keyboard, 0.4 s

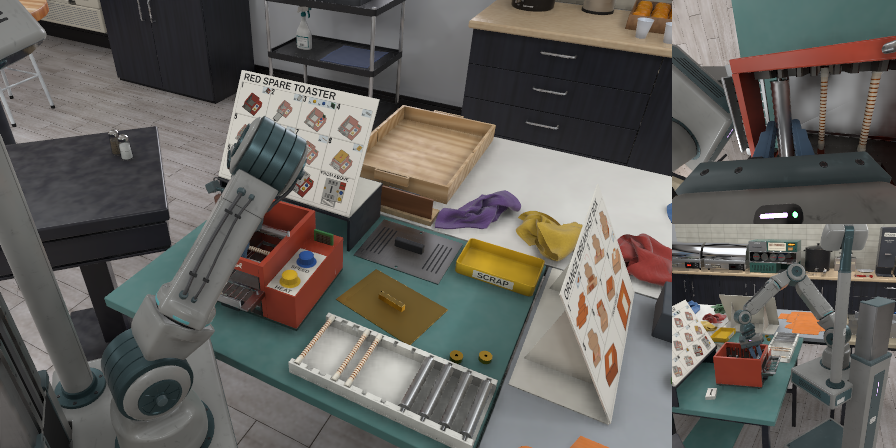R -218 780 971, -14 95 -28, 42 31 85, 23. Base. Camera 913, 0 58 82, 100 0 0

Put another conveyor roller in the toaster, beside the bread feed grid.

> f31 z10
